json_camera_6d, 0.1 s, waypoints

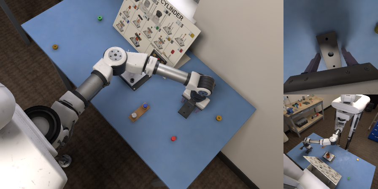R 231 52 1093, -7 39 92, 77 61 -20, 68. Base. Camera 1021, 8 -38 -92
{"arm": {"position": [0.231, 0.052, 1.093], "rotation": [0.640, -0.689, 0.341, 0.765, 0.611, -0.202], "gripper": 0.068}, "base": [0.000, 0.000, 0.000]}

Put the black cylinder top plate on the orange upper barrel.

{"arm": {"position": [0.231, 0.052, 1.092], "rotation": [0.634, -0.695, 0.339, 0.771, 0.606, -0.197], "gripper": 0.066}, "base": [0.000, 0.000, 0.000]}
